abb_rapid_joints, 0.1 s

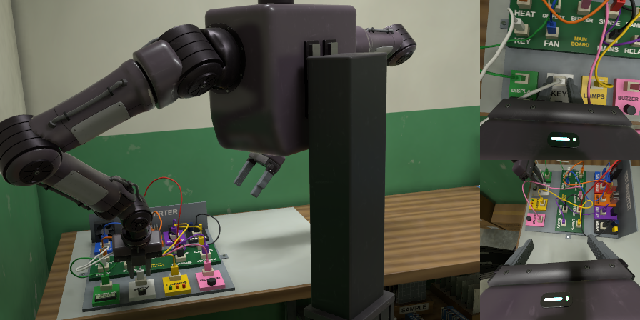R joints 70 95 -110 137 -25 -4 50, 314 -179 1045, 28 58 -77, 90 -43 0, 110. L joints 47 58 -99 112 -17 -35 77, 392 139 893, 39 -27 -88, -58 -82 -1, 28. Torso joints 904. Base. Camera -612 840 1442, 66 -71 -23, -74 -67 -5
T_ROB_R: MoveAbsJ [69.7,94.9,-110.1,137.4,-24.7,-3.9,50.3], vmax, fine, tool0;
T_ROB_R: g_MoveTo 109.8;
T_ROB_L: MoveAbsJ [47.0,57.6,-98.8,111.5,-16.7,-35.0,76.6], vmax, fine, tool0;
T_ROB_L: g_MoveTo 27.7;
Set_torso [904.3];
Set_base [0.0,0.0,0.0];

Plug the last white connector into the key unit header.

T_ROB_R: MoveAbsJ [69.7,94.9,-110.2,137.4,-24.6,-3.9,50.3], vmax, fine, tool0;
T_ROB_L: MoveAbsJ [47.2,58.3,-98.6,112.6,-17.3,-35.3,76.9], vmax, fine, tool0;
